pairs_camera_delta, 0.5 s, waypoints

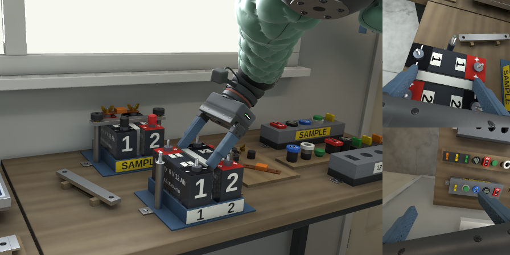R 520 -288 1276, -6 96 29, -63 19 -76, 110. L 13 48 860, -60 79 -11, -51 -28 82, 99. Base. Camera 400, 6 -96 -29

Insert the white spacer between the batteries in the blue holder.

L: position x=+0 y=+3 z=+1 rotation rx=+0.1 ry=+0.0 rz=+0.0 grip=+11 | base forward=+0 left=+0 turn_left=+0.0
